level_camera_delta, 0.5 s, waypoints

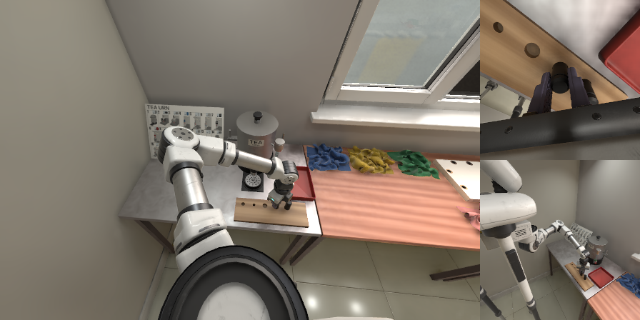R 163 694 367, 0 100 0, 71 0 70, 23. Base. Camera 743, 0 74 67, 100 0 0

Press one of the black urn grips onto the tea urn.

R394359589500500500477
